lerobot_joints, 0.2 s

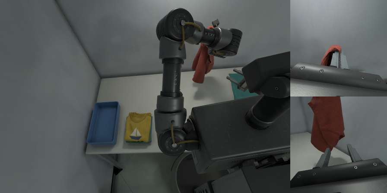R joints 59 60 -122 133 58 -23 -160, 484 -218 249, 85 51 -11, 51 -80 31, 54. L joints 132 -7 -108 110 -72 -41 17, 584 -75 526, 93 -26 -26, -27 -96 0, 4. Torso joints 799. Base. Camera -120 300 1074, 56 4 -83, -13 -98 -14
{"right_j1.pos": 58.7, "right_j2.pos": 60.3, "right_j3.pos": -121.5, "right_j4.pos": 133.2, "right_j5.pos": 58.5, "right_j6.pos": -22.6, "right_j7.pos": -159.6, "right_grip.pos": 49, "left_j1.pos": 132.3, "left_j2.pos": -6.8, "left_j3.pos": -108.4, "left_j4.pos": 110.1, "left_j5.pos": -72.0, "left_j6.pos": -41.3, "left_j7.pos": 17.2, "left_grip.pos": 3, "t1.pos": 798.9, "forward.pos": 0.0, "left.pos": 0.0, "turn_left.pos": 0.0}

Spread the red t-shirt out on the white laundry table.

{"right_j1.pos": 51.9, "right_j2.pos": 51.0, "right_j3.pos": -117.4, "right_j4.pos": 133.2, "right_j5.pos": 69.2, "right_j6.pos": -26.6, "right_j7.pos": -164.1, "right_grip.pos": 49, "left_j1.pos": 133.0, "left_j2.pos": -10.1, "left_j3.pos": -111.5, "left_j4.pos": 107.6, "left_j5.pos": -72.4, "left_j6.pos": -39.8, "left_j7.pos": 21.0, "left_grip.pos": 5, "t1.pos": 798.5, "forward.pos": 0.0, "left.pos": 0.0, "turn_left.pos": 0.0}
